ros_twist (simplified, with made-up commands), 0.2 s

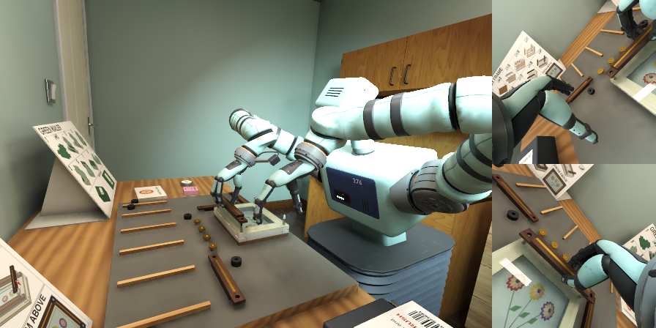R 557 -53 908, 1 -1 -100, 100 5 1, 15, tips 13 24 104, 18 52 105, 4 52 105. L 516 131 944, 0 0 -100, -100 0 0, 81, tips 12 10 103, 18 -89 104, 4 -90 106. Base. Camera 783 514 1131, -43 -88 -19, -90 43 5

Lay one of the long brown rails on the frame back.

right_twist: {linear: {x: -0.002, y: 0.002, z: -0.010}, angular: {x: 0.00, y: 0.00, z: 0.00}}
right_gripper: {position: 0.000}
right_thumb: {thumb_x: 0.000, thumb_y: 0.000, thumb_z: 0.000}
right_index: {index_x: 0.000, index_y: 0.000, index_z: 0.000}
right_middle: {middle_x: 0.000, middle_y: 0.000, middle_z: 0.000}
left_twist: {linear: {x: 0.000, y: 0.000, z: 0.000}, angular: {x: 0.00, y: 0.00, z: 0.00}}
left_gripper: {position: 0.081}
left_thumb: {thumb_x: 0.000, thumb_y: 0.000, thumb_z: 0.000}
left_index: {index_x: 0.000, index_y: 0.000, index_z: 0.000}
left_middle: {middle_x: 0.000, middle_y: 0.000, middle_z: 0.000}
cmd_vel: {linear: {x: 0.000, y: 0.000}, angular: {z: 0.00}}
